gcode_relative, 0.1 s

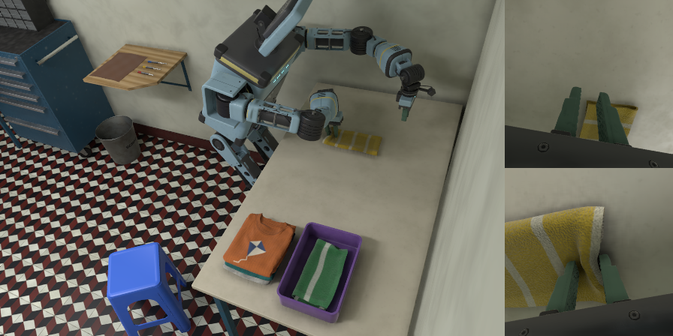R 352 88 796, 14 0 -99, -99 -6 -14, 27. L 647 173 922, -1 0 -100, 3 -100 0, 21. Base. Camera 926 -1304 2118, -43 56 -70, 86 50 -13

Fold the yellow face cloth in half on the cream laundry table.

T1 G91 G1 X1.3 Y0.3 Z0.2 A0.0 B0.0 C0.0 S26.6
